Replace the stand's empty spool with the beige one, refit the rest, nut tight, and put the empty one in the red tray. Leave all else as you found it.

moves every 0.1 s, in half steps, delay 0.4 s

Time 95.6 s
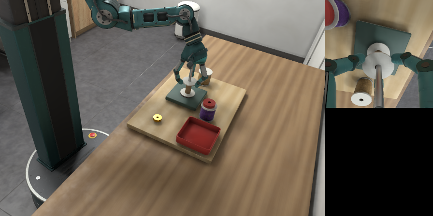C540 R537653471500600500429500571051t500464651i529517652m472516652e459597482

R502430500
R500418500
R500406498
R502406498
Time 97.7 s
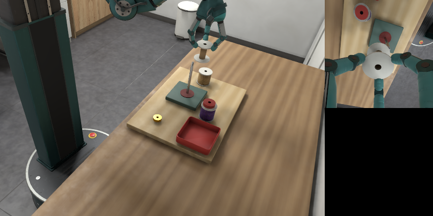C540 R546614471500600500424500565051t500464652i529517652m472516652e474589482

R540600498500476496500
R526602498500476498500
R516600499502478498500
R510588499502482496500
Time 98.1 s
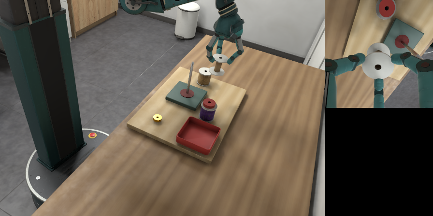C540 R562628470499600500414499551051t500464652i529517652m472516652e482582481

R506572500500486496500
R502550500
R500532500500496498500
R500516500
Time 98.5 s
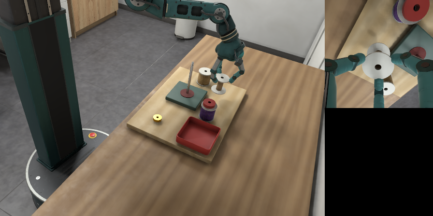C540 R567648470499600500407499537051t500464652i529517652m472516652e486578479

hold
hold
hold
R500502500t500505499i490495497m510495497
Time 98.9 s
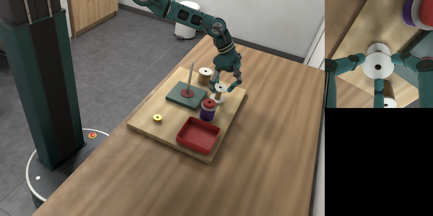C540 R568658470500600500405500532051t500464652i529517652m472516652e490574478

R500506502t500502499i496498499m504498499
Rt500499500i501500500m499500500
Rt500499500
Rt500498500i501501500m499501500
Rt500497500i502501500m498501500
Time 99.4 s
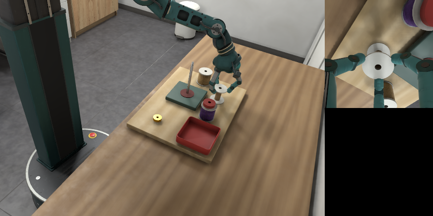C540 R568658470500600500405500532051t500464652i529517652m472516652e491573478

R498498498t500494500i506504500m493504500
R500492498t500489501i511506500m488507500
R500482500t500484501i514508500m485509500
R500474502t500482501i516509500m484509500
R495466512t500482500i516509500m484509500
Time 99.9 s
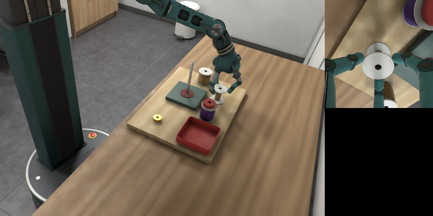C540 R568659470500600500405500532056t500461652i531518652m470517652e492572478

R492462527t500489500
R483470549t500496500
R476480568
R471492582
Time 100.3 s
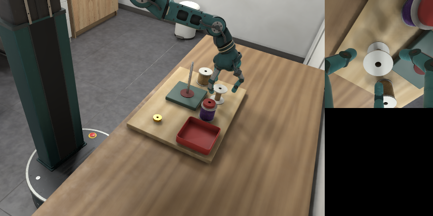C540 R568656470500600500405500532091t500444653i546526653m454526653e489576478

R471500586
R474506576
R479508559
R486506541
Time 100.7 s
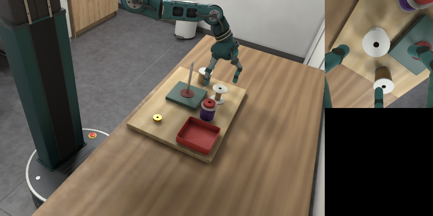C540 R565649479500600500405500532114t500434653i556532653m444532653e482582483

R490504527
hold
hold
R500500500
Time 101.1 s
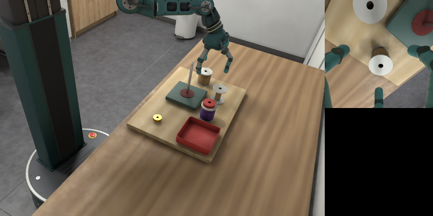C540 R559650495500600500405500532114t500434653i556532653m444533653e477586490

hold
R500502500t500504500i498499500m502499500
R500512500t500510500i493496500m507496500
R500524500t500512500i490494500m510494500
R500532500i490494500m510494500
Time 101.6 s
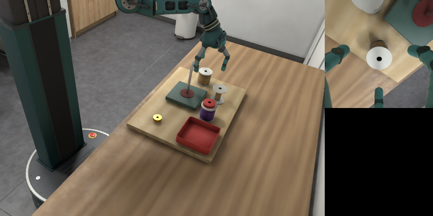C540 R558651499500600500405500532114t500434653i556532653m444533653e476586492

R500534500t500505500i490494500m510494500
R500530500t500503500i490494500m510494500
R500524500t500504500i490494500m510494500
R500518500t500507500i490494500m510494500
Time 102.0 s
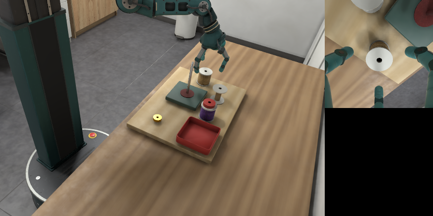C540 R558653499500600500405500532098t500443653i550529653m450529653e477586492

R500512500t500512500i489494500m511494500
Rt500512500i489494500m511494500
Rt500513500i490494500m510494500
Rt500513500i498499500m502499500
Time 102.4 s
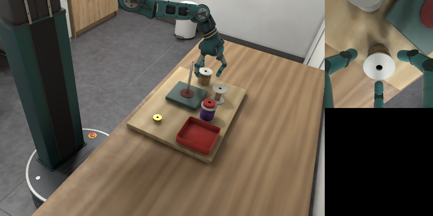C540 R558660499500600500405500532076t500449653i538522653m462522653e478585492

Rt500502499i498499499m502499499
Rt500504497i492495496m508495496
Rt500507497i485492494m516491494
Rt500510497i484491494m517491494
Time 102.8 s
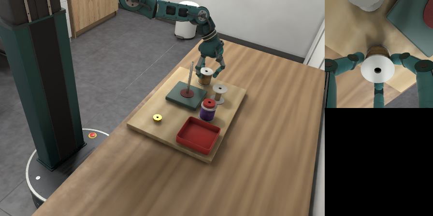C540 R558661499500600500405500532049t500463653i527515653m473516653e479584492

R500496500i485492494m516491494
R500492498i485492494m516492494
R498482498i485492494m515492494
R498470500i485492494m516492494
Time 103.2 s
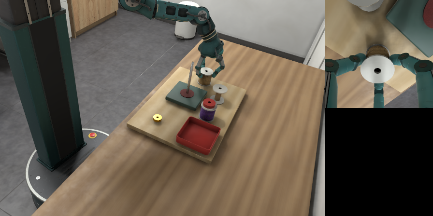C540 R558661499500600500405500532046t500466652i526515652m473515652e479584492

R500450500
R498432496500502500500
R493416490i485493494m516492494
R489404483500502502500i485493494m516492494
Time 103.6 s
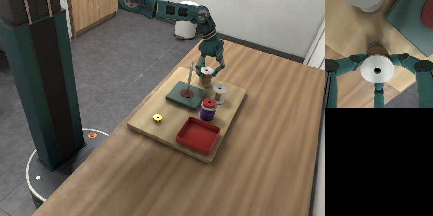C540 R557660499500600500405500532046t500466652i526515652m474515653e478585492

R480398473500502502500i485493494m516492494
R474400465500504502500i485493494m516492494
R465408454i485493494m516493493
R461418442i485493494m516493493
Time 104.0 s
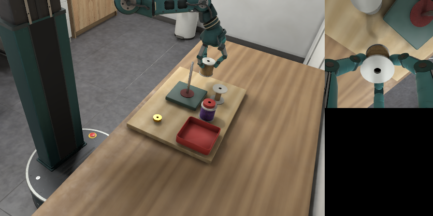C540 R557646498501600500405501533046t500466652i526515652m474515653e475588491

R452434433500502502500i484493494m516493494
R448452429i484494494m516493494
R450474433500502502500i484494494m516493494
R459492442i484494494m516493494
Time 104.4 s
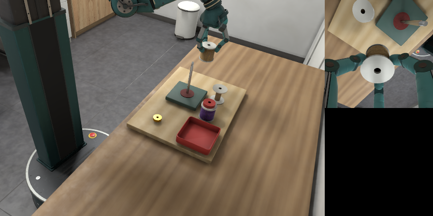C540 R552625491501600500406500534046t500466652i526515652m474515652e473589488

R474506461498502502500i484494494m516493494
R487512479498502500500i484494494m516493494
R493510490i484494494m516494494
Ri484494494m516494494
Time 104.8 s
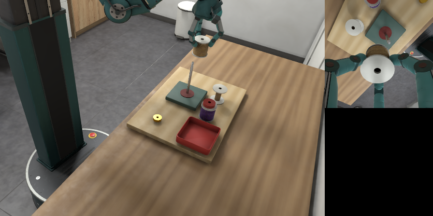C540 R542615477501600501406500535046t500466652i526515652m474515652e469592482

R500500500i484494494m516494494
Ri484494494m516494494
Ri484494494m516494494
R498504500i484495494m516494494
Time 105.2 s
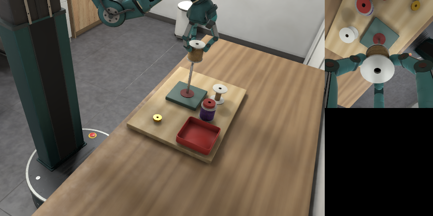C540 R538617471500600500407500536046t500466652i526515652m474515652e465594480

R494508500i484495494m516494494
R494510500i484495494m516494494
R498510500i484495494m516494494
R500514500i484495494m516494494
R500518500i483495494m516494494
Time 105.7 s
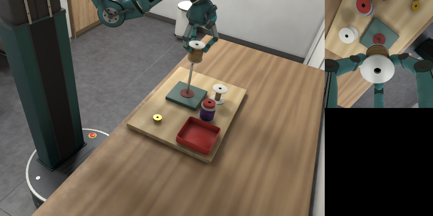C540 R537617471500600500407500536046t500466652i526515652m474515652e465594480

R500526500i483495494m516494494
R500538500i483495494m516494494
R498558500t500509497i483495494m516494494
R498576500i483495494m516494494
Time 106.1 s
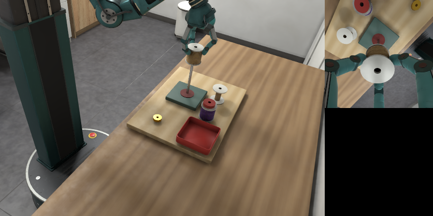C540 R537620471500600500407500536046t500466652i526515652m474515652e463595480

R500592500i483495494m516494494
R500598500i483495494m517495494
R500590500t500508498i483495494m517495494
R500574500i483495494m517495494
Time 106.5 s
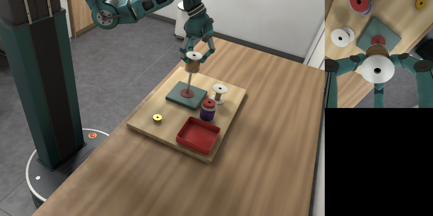C540 R537630471500600500407500536046t500466652i526515652m474515652e460597480

R500550500i483495494m517495494
R498530500i483495494m517495494
R500514500i483495494m517495494
Ri483495494m517495494
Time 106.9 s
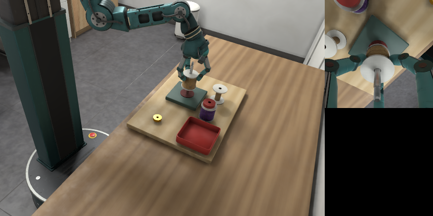C540 R537649471499600500407500536046t500466652i526515652m474515652e455599480

Ri483495494m517495494
Ri483495494m517495494
Ri483495494m517495494
Ri483495494m517495494
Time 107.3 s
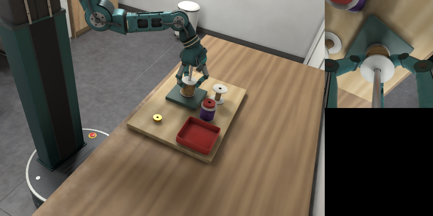C540 R537655471500600500407500536046t500466652i526515652m474515652e454599480

R498502500t500504499i491498497m509497497
R500504500t500499500i499500500m501500500
R500504500i501500500m499500500
R500502500t500499500i501501500m499501500
Rt500498500i502501500m499501500
Rt500497500i502501500m498501500
R500498500t500492500i509505500m491505500
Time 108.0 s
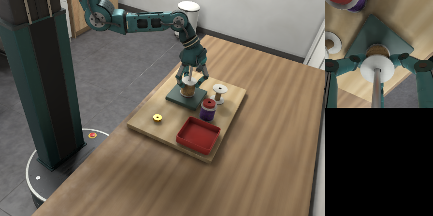C540 R537656471500600500407500536047t500465652i526515652m473516652e454599480

R500494500t500487500i513508500m487508500
R500488500t500484500i516509500m484509500
R500478500500502500500t500482500i516509500m484509500
R502468498500504500500t500482500i516509500m484509500
R508462496500506500500t500489500i512507500
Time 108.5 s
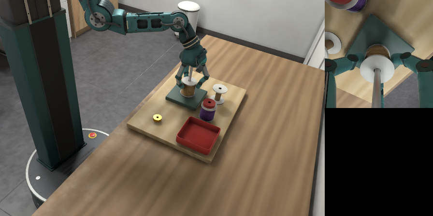C540 R537656471500600500407500536057t500460652i530518653m469518653e454599480

R521464491500506500500t500496500
R543474481500506500500
R560488466500506502500
R569500448500508500500m499501500
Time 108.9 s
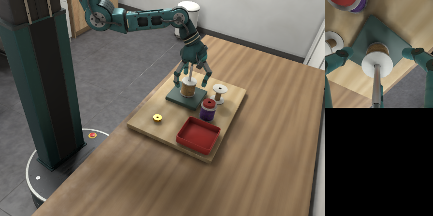C540 R537652471500600500407500538101t500438653i550529653m450529653e455599480

R560508432500510500500
R541514421500510500500
R521516421500508498500
R506514430500508498500
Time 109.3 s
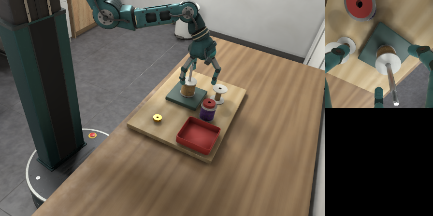C540 R545646467500600500409500542114t500434653i557533653m444532653e463595479

R499510446
R498508464500504498500
R499506480
R500502492
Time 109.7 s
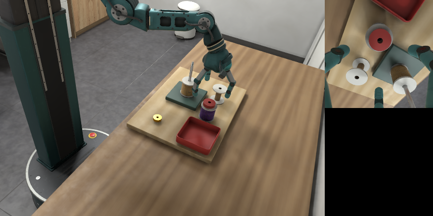C540 R554649452499600500412499548114t500434653i557533653m443533653e474588472

hold
hold
R500512500t500503500i499499500m501499500
R500526502t500509500i494496500m506496500
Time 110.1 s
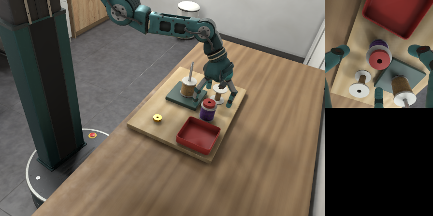C540 R554651444500600501414500551114t500434653i557533653m443533653e475587468

R500534502t500512500i491495500m509495500
R502532500i491495500m509495500
R500530500t500505500i490495500m509495500
R498524500t500503500i490494500m510494500
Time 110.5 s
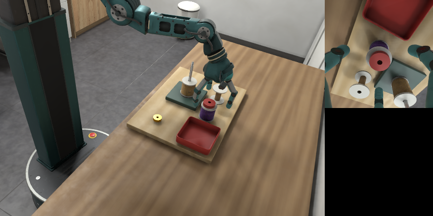C540 R554652443500600500414500551114t500435653i557533653m443533653e475587468

R498518500t500504500i490494500m510494500
R500512500t500507500i490494500m510494500
Rt500511500i489494500m511494500
Rt500512500i489494500m511494500
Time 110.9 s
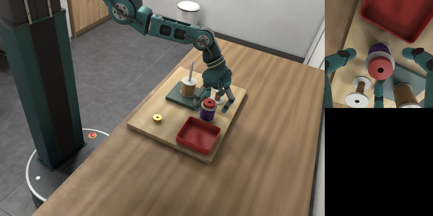C540 R554658443500600500414500551090t500447653i546527653m454527653e477586468

Rt500512500i489493500m511493500
Rt500512500i495497500m505497500
Rt500512500i501500499m500500499
Rt500503498i493496497m507496497
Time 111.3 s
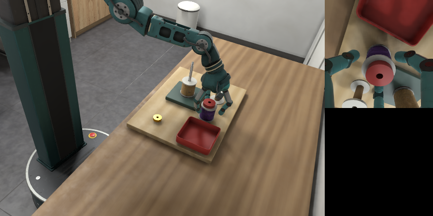C540 R554661443500600500414500551066t500455653i534520653m466520653e477585468

R500500500t500504497i485491494m513492495
R500496500t500507496i478488491m517491493
R502492500i480489492m516492494
R500482500i483491494m516492494
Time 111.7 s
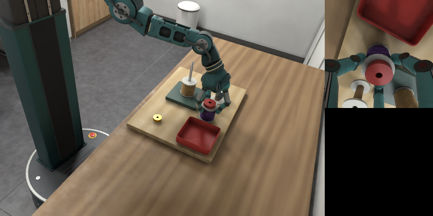C540 R554661443500600500414500551049t500467654i529517654m472516653e477585468

R500468500i483491494m516492494
R498452502i482491494m516493494
R496436504i482491493m516493494
R494416508i482491493m516493494
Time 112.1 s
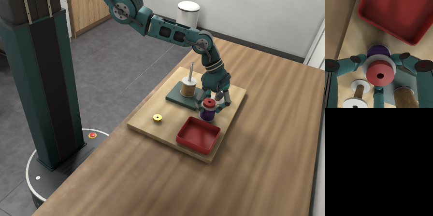C540 R554661443500600500414500551046t500467652i528516653m474515652e477585468

R491404515i482491493m516494494
R485400525500500502500i482492493m516494494
R480400535i482492493m517494494
R473406548i482492493m517494494
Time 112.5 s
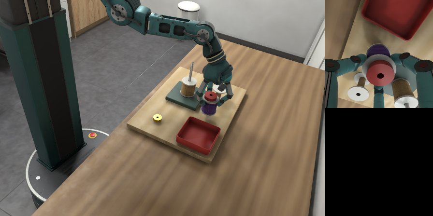C540 R554651444501600500414500551046t500468652i528516653m474515652e475587469

R465416558i482492493m517495494
R460434568i482492493m517495494
R456450573i481492493m517495494
R458474569i481492493m517495494
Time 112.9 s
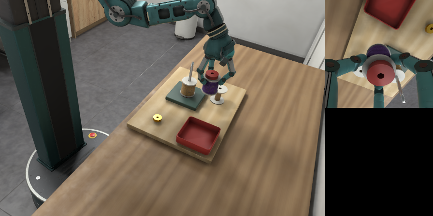C540 R551630449501600500414501551046t500468652i528516653m474515652e473589471

R465492560t500507498i481492493m517495494
R476506541i481492493m517496494
R487512523i481492493m517496494
Ri481492493m518496494
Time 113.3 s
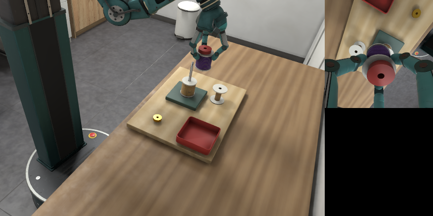C540 R543616462501600500414501551046t500468652i528516653m474515652e470591477

R500504502i481492493m518496494
R500500500i481493493m518496494
Rt500506498i481493493m518496494
Ri481493493m518496494
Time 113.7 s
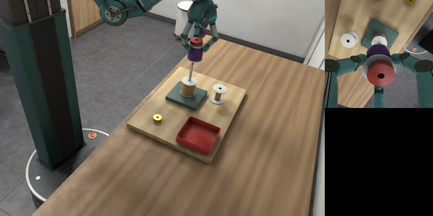C540 R538616471500600500414500551046t500468652i528516653m474515652e466594481

R502504500502500504500i481493493m518496494
R502508500503500510500i481493493m518497494
R502510500i481493493m518497494
R502510500i481493493m518497494
R500512500i481493493m518497494
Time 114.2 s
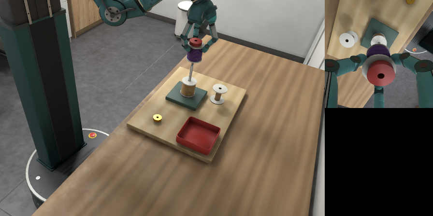C540 R537617471500600500414500551046t500467652i528516653m474515652e466594481

R498516500i481493493m518497494
R498522500i480493493m518497494
R500530500t500505499i480493493m518497494
R500538500i480493493m518497494
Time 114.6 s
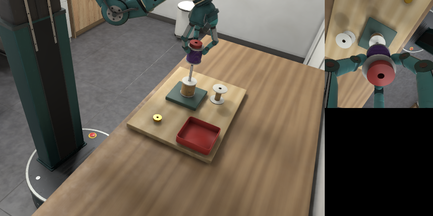C540 R538619471495600501414495551046t500467652i528516653m474515652e468593481

R500542500i480493493m518497494
R500538500i480493492m518497494
R500534500i480493492m518497494
R500528500i480494492m518497494
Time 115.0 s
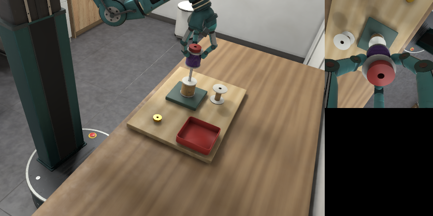C540 R538623471496600501414495551046t500467652i528516653m474515652e466594481

R500520500i480494492m518497494
R500512500i480494492m518497494
R500508500i480494492m518497494
R500508500i480494493m518497494
